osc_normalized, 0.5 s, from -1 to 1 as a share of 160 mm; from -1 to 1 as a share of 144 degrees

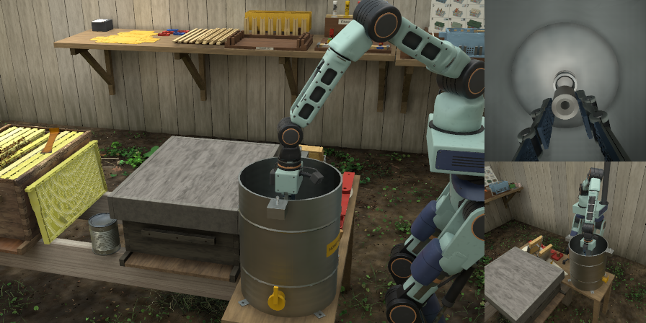R 467 264 208, 0 0 -100, 0 100 0, 34. Base. Camera 232 1605 1000, 24 -88 -40, -97 -25 -2

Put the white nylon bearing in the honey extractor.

[0.000, 0.001, -0.311, -0.001, 0.001, -0.003, 1.00, 0.000, 0.000, 0.000]
